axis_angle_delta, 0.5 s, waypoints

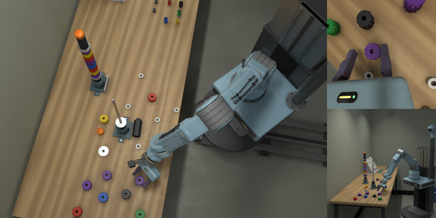R 700 19 758, 74 5 -67, 5 -100 -1, 54. Base. Camera 760 268 2211, -21 -27 -94, -80 60 1

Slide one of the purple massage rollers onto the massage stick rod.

position: 0.5 0.1 -3.0; rotation: 0.10 -0.05 -0.99 0.3
base: 0.0 0.0 0.0
